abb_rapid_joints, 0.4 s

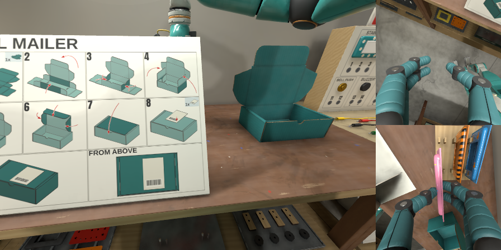R joints 67 67 -42 82 81 -103 86, 512 -386 1000, 2 -3 -100, 50 -87 4, 4, tips 0 -9 145, 12 12 147, -12 12 146. L joints 126 87 -108 131 -80 70 -45, 373 249 1061, 22 0 -98, -33 -94 -8, 28, tips 0 23 145, 12 -22 147, -12 -22 147. Torso joints 487. Base. Head -46 27. Camera 172 -66 1074, 62 -64 -45, -72 -70 0
T_ROB_R: MoveAbsJ [66.5,67.1,-41.5,82.1,80.7,-102.7,86.2], vmax, fine, tool0;
T_ROB_R: g_MoveTo 3.6;
T_ROB_R: Set_thumb [0.0,-9.0,144.8];
T_ROB_R: Set_index [11.5,11.5,146.6];
T_ROB_R: Set_middle [-11.5,11.9,146.0];
T_ROB_L: MoveAbsJ [125.7,86.8,-107.9,131.2,-79.9,70.1,-45.4], vmax, fine, tool0;
T_ROB_L: g_MoveTo 28.0;
T_ROB_L: Set_thumb [0.0,23.0,145.2];
T_ROB_L: Set_index [11.5,-22.0,146.8];
T_ROB_L: Set_middle [-11.5,-22.2,146.6];
Set_torso [487.0];
Set_base [0.0,0.0,0.0];
Set_head [-45.9,26.9];

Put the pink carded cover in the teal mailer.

T_ROB_R: MoveAbsJ [55.8,84.3,-35.3,106.1,89.0,-99.0,89.7], vmax, fine, tool0;
T_ROB_R: g_MoveTo 0.0;
T_ROB_R: Set_thumb [0.0,17.7,128.5];
T_ROB_R: Set_index [11.5,-11.1,135.7];
T_ROB_R: Set_middle [-11.5,-7.7,136.5];
T_ROB_L: MoveAbsJ [125.9,86.9,-107.8,131.3,-79.9,70.2,-45.3], vmax, fine, tool0;
T_ROB_L: g_MoveTo 28.1;
T_ROB_L: Set_thumb [0.0,23.1,145.2];
T_ROB_L: Set_index [11.5,-22.2,146.8];
T_ROB_L: Set_middle [-11.5,-22.6,146.5];
Set_base [-0.1,-0.1,0.0];
